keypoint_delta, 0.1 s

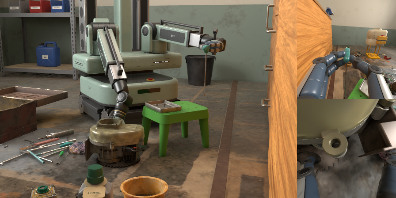R -185 564 1567, -30 82 -50, -93 -14 33, 126, tips 0 -86 140, 12 101 131, -12 100 132. L 269 117 1644, -38 0 -93, -93 0 38, 5, tips 0 13 145, 12 -10 145, -12 -8 146. Camera 585, 0 21 98, 100 0 0

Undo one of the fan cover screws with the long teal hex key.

R501503506501502504501502503t500500500i500501499m500504496 L500500500504500498495500502t500483492i500517491m500515492
